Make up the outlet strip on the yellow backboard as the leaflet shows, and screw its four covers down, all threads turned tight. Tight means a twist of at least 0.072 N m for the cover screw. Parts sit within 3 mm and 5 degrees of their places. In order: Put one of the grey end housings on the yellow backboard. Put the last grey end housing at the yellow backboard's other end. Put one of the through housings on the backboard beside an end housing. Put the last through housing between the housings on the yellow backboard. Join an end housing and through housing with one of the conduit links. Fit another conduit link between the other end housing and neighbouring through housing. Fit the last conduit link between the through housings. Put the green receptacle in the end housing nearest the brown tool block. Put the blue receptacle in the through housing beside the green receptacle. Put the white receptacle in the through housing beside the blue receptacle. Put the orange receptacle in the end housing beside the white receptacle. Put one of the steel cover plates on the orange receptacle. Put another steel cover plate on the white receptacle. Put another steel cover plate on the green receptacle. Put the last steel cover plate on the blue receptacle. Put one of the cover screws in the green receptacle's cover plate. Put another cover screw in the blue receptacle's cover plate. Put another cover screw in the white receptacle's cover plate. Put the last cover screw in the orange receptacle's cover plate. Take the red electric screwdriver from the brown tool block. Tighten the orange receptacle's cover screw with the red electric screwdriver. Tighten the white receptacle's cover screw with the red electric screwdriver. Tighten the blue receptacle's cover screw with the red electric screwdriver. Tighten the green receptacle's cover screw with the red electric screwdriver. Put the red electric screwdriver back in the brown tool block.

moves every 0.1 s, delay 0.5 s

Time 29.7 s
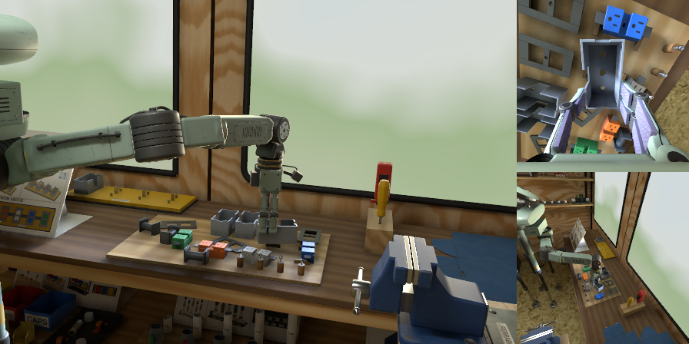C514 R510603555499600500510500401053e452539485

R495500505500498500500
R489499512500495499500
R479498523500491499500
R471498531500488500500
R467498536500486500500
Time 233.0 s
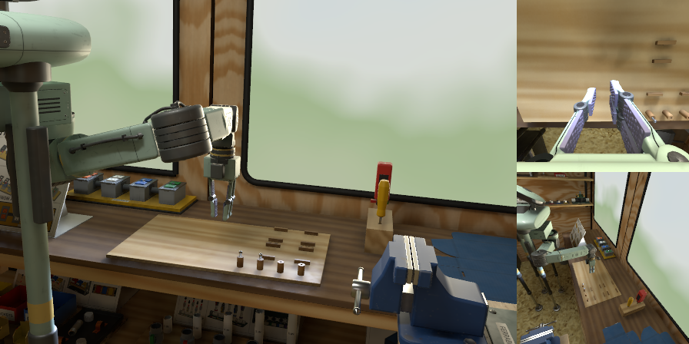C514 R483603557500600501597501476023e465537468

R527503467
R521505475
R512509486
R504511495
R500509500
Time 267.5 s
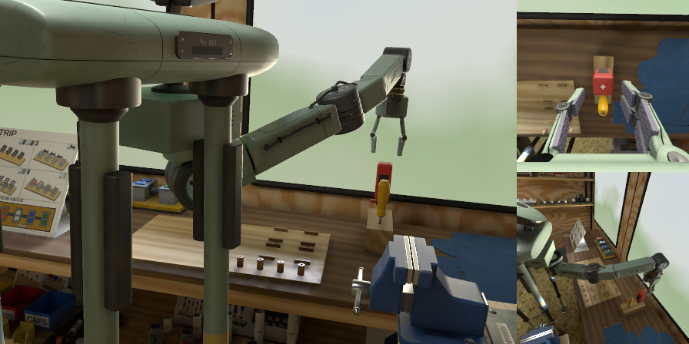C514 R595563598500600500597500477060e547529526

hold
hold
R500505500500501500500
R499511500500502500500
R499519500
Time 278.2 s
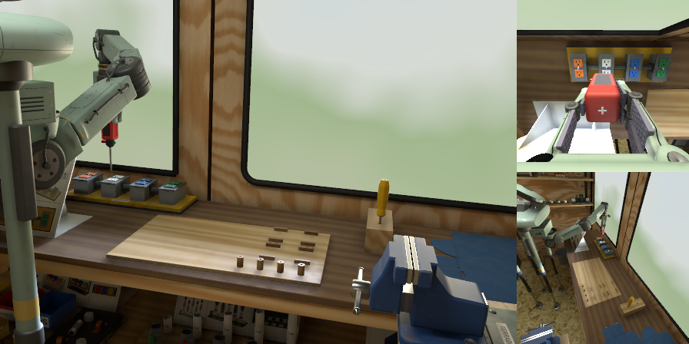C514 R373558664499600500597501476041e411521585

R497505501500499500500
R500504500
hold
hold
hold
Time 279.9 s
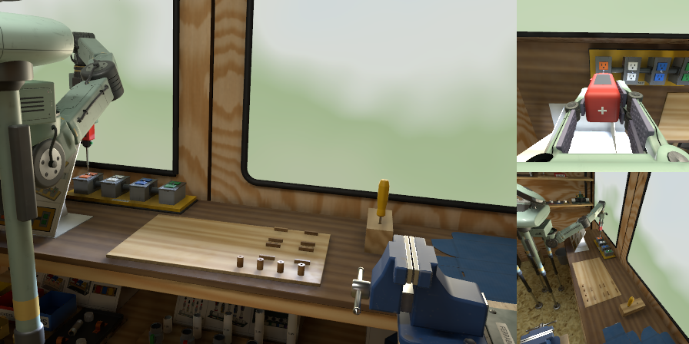C514 R357561669500600500597500477041e396524591

R500503499
R499505500
R500505500
R500507500
R500507500
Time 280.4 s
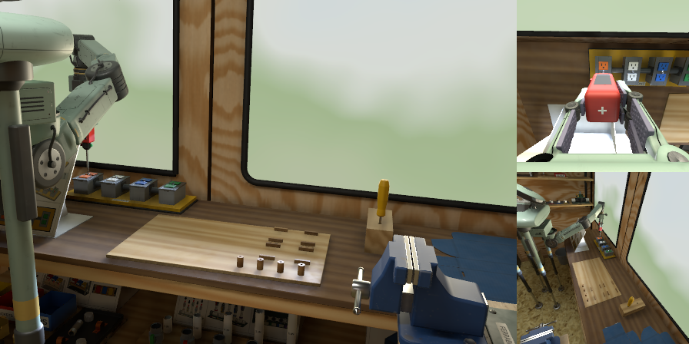C514 R357563669499600502597501477041e399524591

hold
hold
hold
R500508500
hold
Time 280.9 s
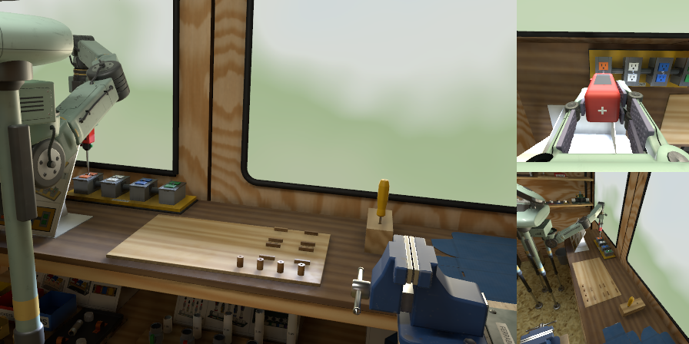C514 R357563668499600503597501477041e400524590

hold
hold
R499508500
hold
hold
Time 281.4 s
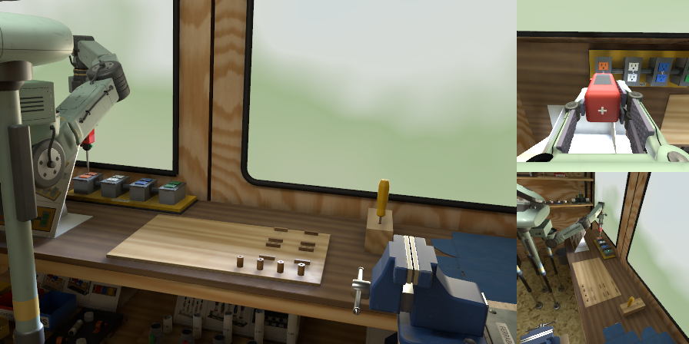C514 R357563668499600503597501477041e400524590

hold
R500508500
hold
hold
hold
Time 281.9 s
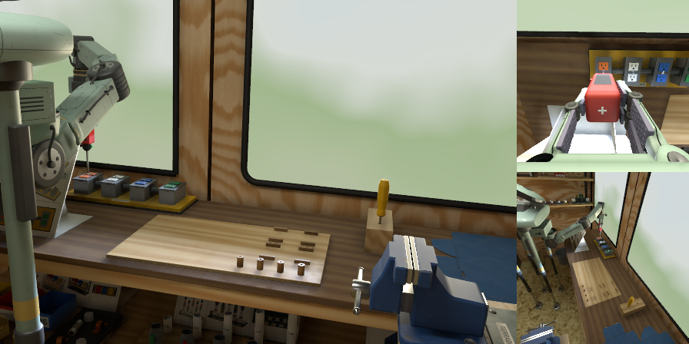C514 R357564668500600503597501477041e400524590

hold
R499508501
hold
R500508500
R500508500
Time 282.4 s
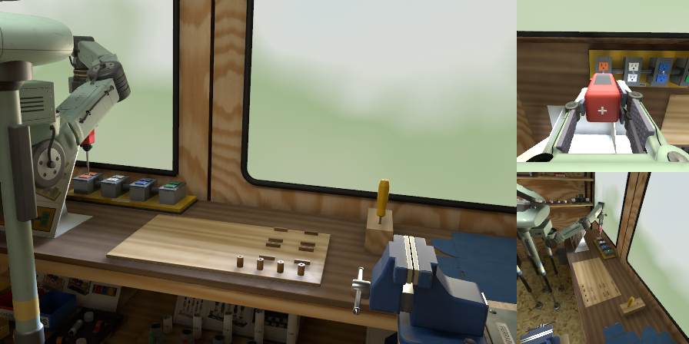C514 R357564668500600503597501477041e400525590

hold
hold
hold
R500508500
hold
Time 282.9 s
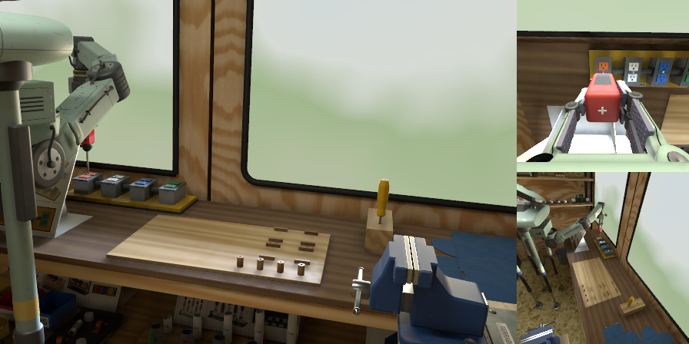C514 R357564668500600503597501477041e400525590

hold
hold
R499508500
hold
hold
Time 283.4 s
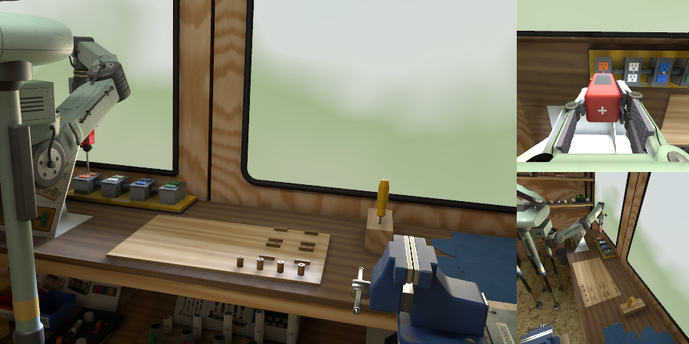C514 R357564668499600503597501477041e400525590

hold
hold
hold
R501504501
R501501501498501501500
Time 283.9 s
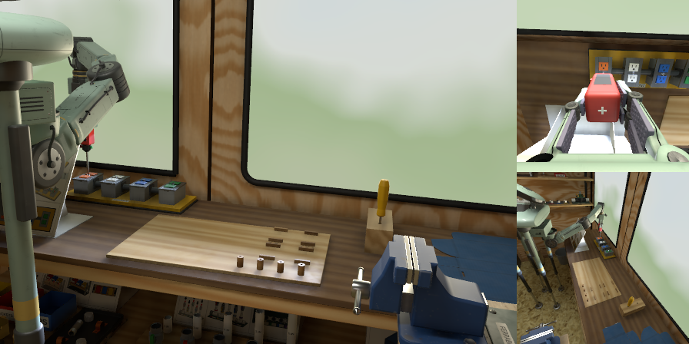C514 R356564668500600503598500479041e400525591

R500500500499500501500
R500500499499498500500
R500498500
R500497500
R500494499
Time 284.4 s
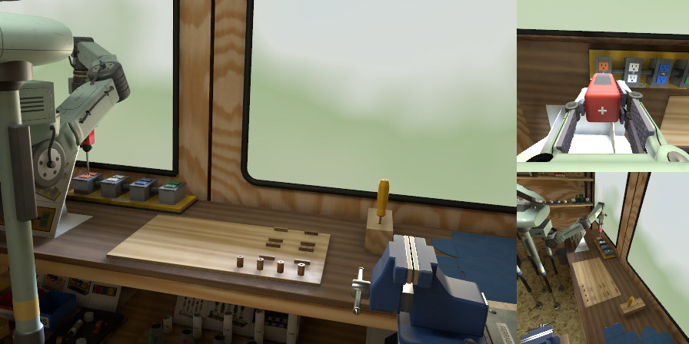C514 R357564668500600502598501479041e400525591

R500491499
R500493499
hold
R500499500
hold
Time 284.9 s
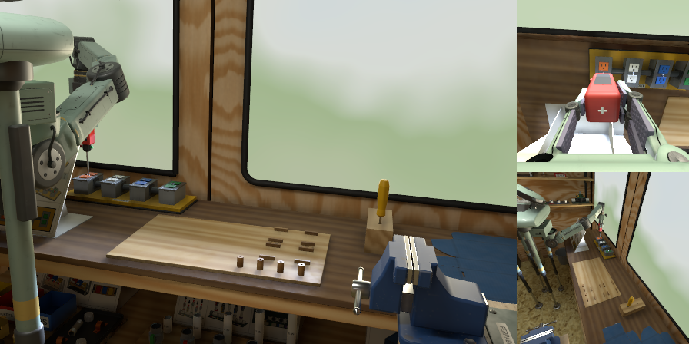C514 R357564668500600501598501480041e399525591

R500498500
R503494499
R508489498
R521490496500501500500
R534494493500502500500
R544497491499502501500
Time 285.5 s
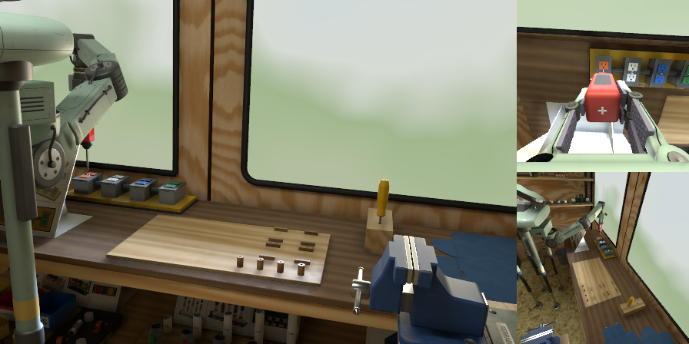C514 R357562668500600501598501480041e398524591

R546498490499502500500
R538500491499502500500
R526502494
R512505497
R503506499
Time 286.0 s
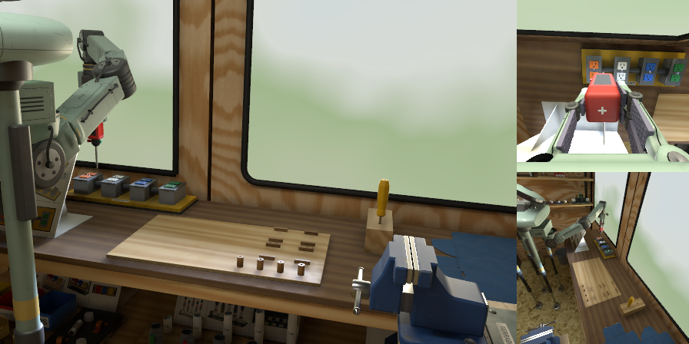C514 R370559665499600501598501478041e409522586

R500504500
R500501500
hold
hold
hold
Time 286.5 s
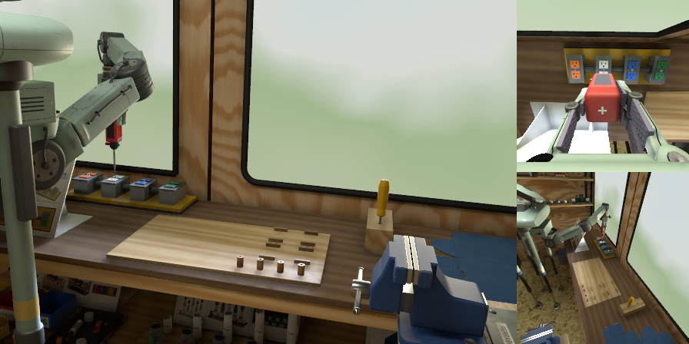C514 R382561662499600500597501477041e418522582

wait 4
R500501500501500500500
R500503501
R500503501501500500500
R500503500
R500504499
R500505500
R500506500
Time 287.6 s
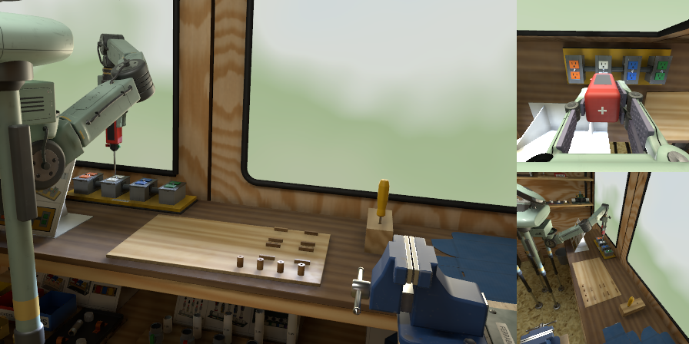C514 R382562662499600501597501477041e419522582

R500507501
R501508501
hold
hold
R500508501
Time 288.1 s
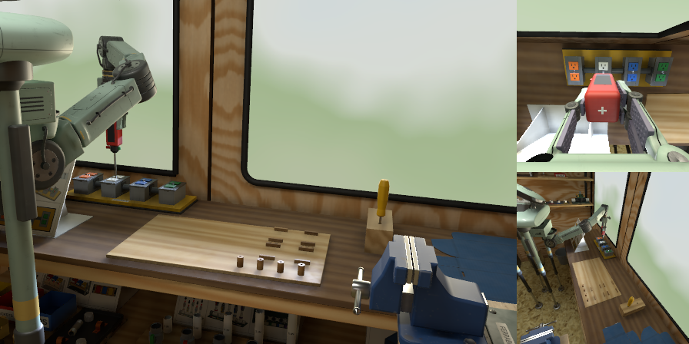C514 R382563662500600502597501477041e420523581

hold
hold
R501508501
hold
hold
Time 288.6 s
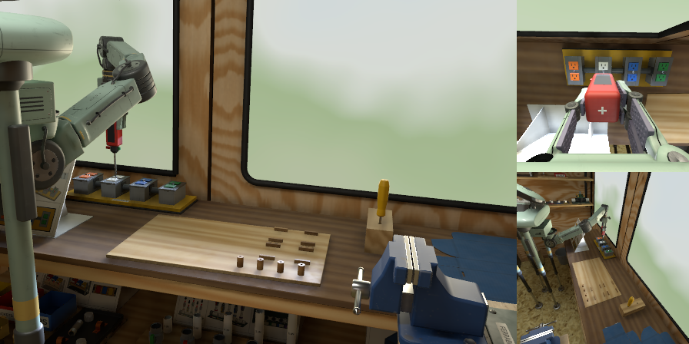C514 R382563662500600502597501477041e420523581

R501508501
hold
R500508501
R500508501
hold
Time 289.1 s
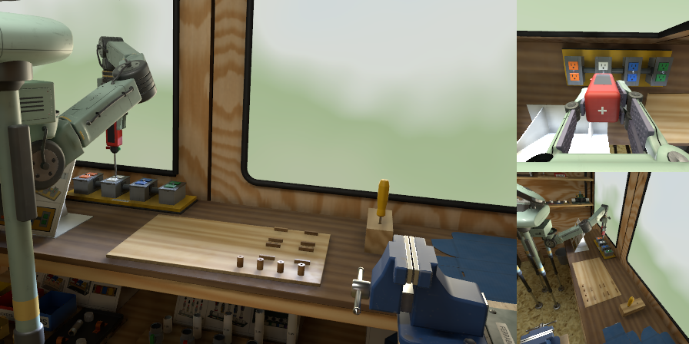C514 R382563662500600502597501477041e420523581

hold
hold
R501508501
hold
R501509501
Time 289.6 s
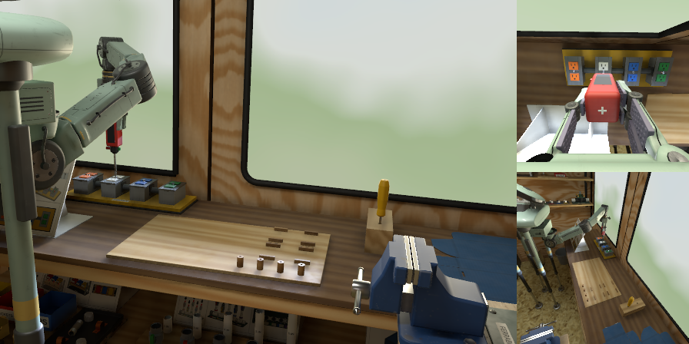C514 R382564662500600502597501477041e420523581

hold
hold
hold
hold
hold
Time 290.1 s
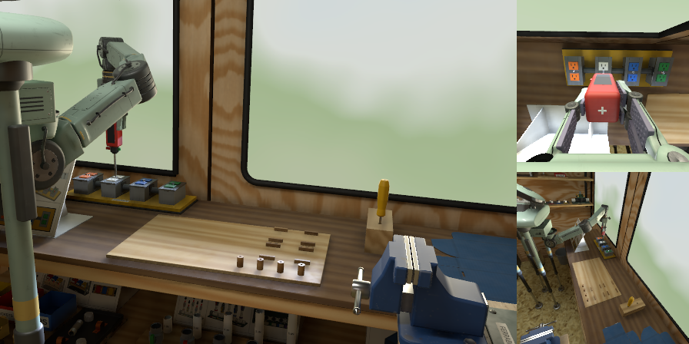C514 R382564662500600502597501477041e420523581

R500509501
hold
hold
hold
hold
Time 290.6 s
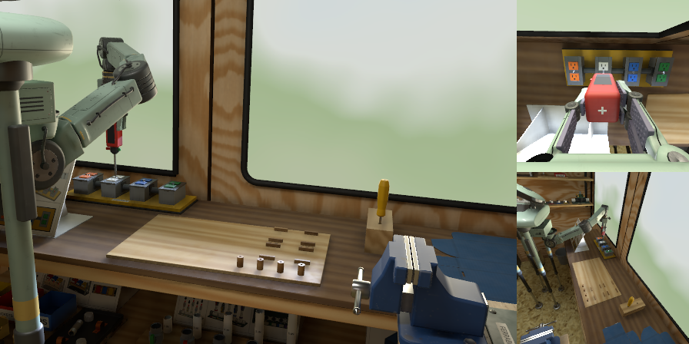C514 R382564662500600502597501477041e420523581

hold
hold
R501508501
hold
hold
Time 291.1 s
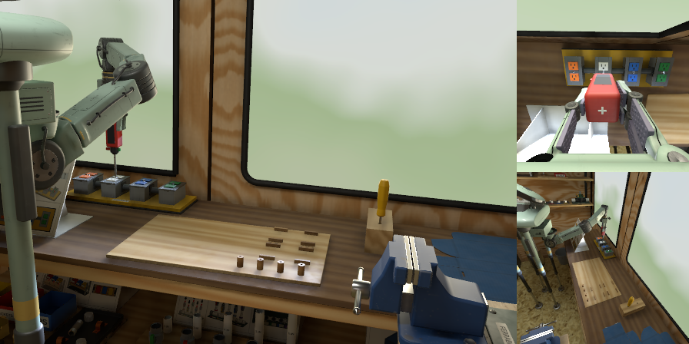C514 R382564662500600502597501477041e420523581

hold
hold
hold
hold
hold
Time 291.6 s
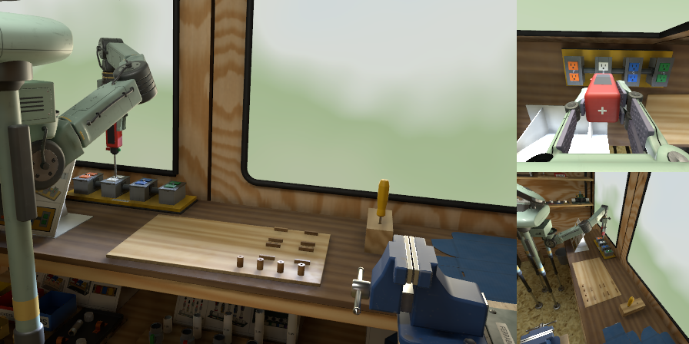C514 R382564662500600502597501478041e420523582

R501504501
R501501501499502500500
R501500501500500500500
R501499500500498500500
R501498500
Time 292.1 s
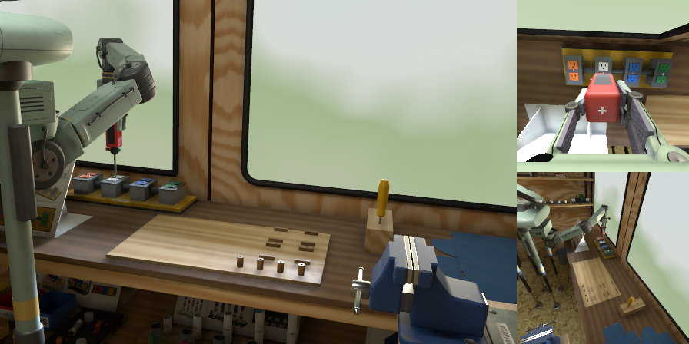C514 R382564662500600502598500479041e420523582

R500496500
R500493500
R500492500
R500494500
hold
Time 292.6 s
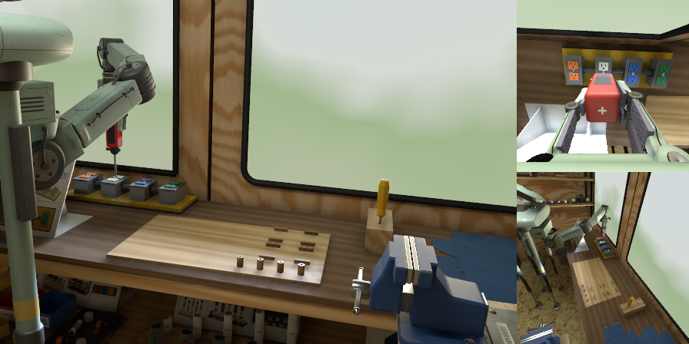C514 R382564662499600502598501480041e420523582

R499499499
hold
hold
R503493500
R508489498
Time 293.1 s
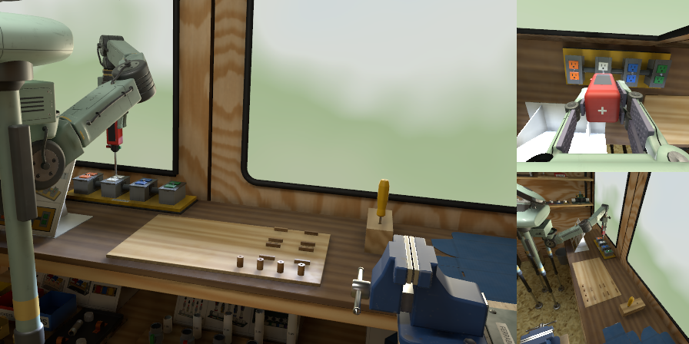C514 R382562663500600502598500481041e419522582

R521490495500501500500
R535494492499502500500
R545497491499502501500
R545499490499502500500
R536501492499502500500
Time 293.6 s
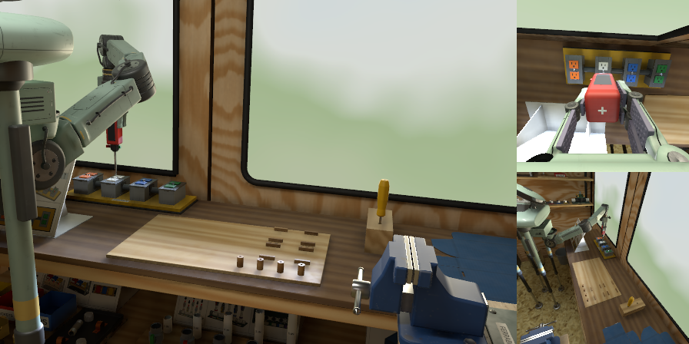C514 R383561662500600502598500481041e419521581

R525502494
R513504497500501500500
R504505499
R500504500
hold
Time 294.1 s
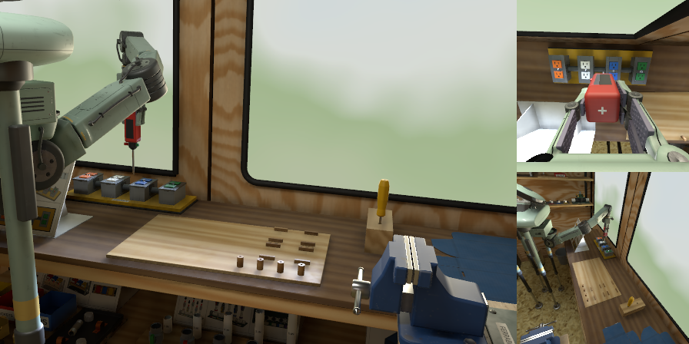C514 R401559658499600501597501478041e429521574

hold
hold
hold
hold
R500499500
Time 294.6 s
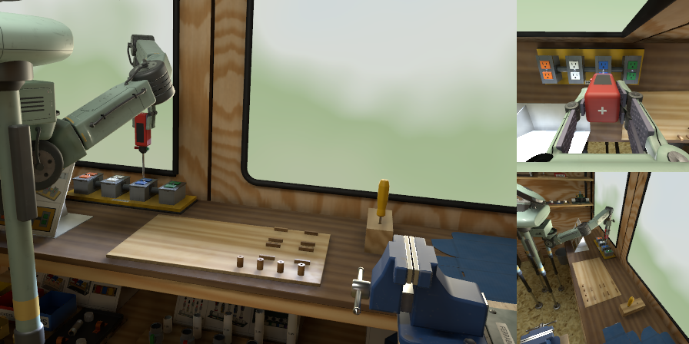C514 R408561656499600500597501476041e433522572

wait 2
R500501500
R500503500
R500504500
R500504500
R500504500
R500504500
R500505500
R500507500
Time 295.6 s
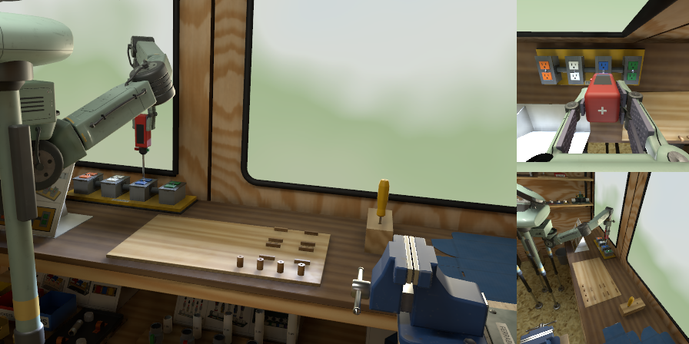C514 R408563656499600501597501476041e433523572

R500507500500500500500
hold
hold
hold
R500507501
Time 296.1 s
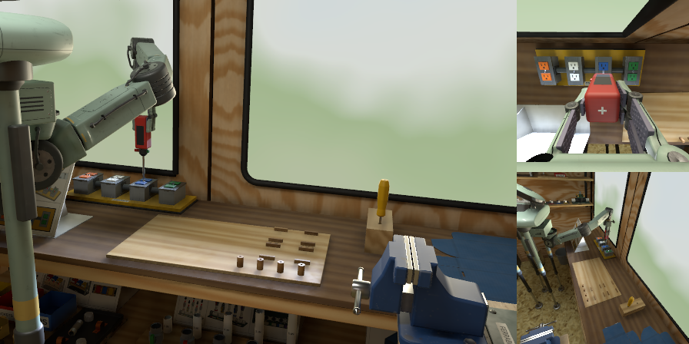C514 R408563656500600501597501476041e434523571

R500508501
hold
hold
hold
hold
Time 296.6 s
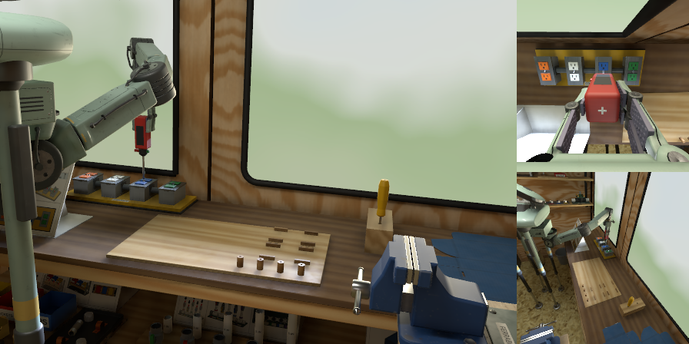C514 R408563656500600501597501476041e434523571

hold
R501508501
hold
hold
hold
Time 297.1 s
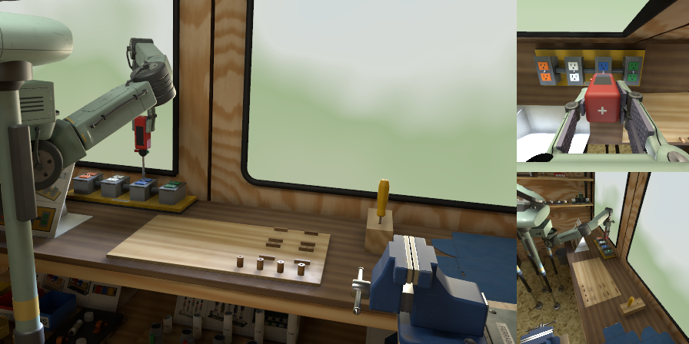C514 R408564656500600501597500476041e434523571

hold
R500508500
hold
hold
R501508501
